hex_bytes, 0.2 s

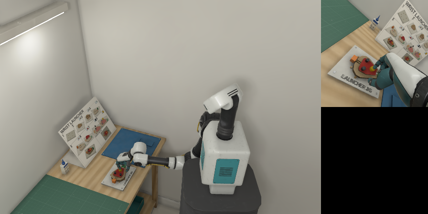R -218 1396 1246, -3 100 0, -93 -3 37, 19, tips 15 23 124, 15 71 125, 6 43 74, -10 40 66, -22 39 60. Base. Camera 1450, 0 59 80, 100 -1 0

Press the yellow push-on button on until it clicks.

81181F7BC800800800D05800800800800800800800800800800800800800800800800800800
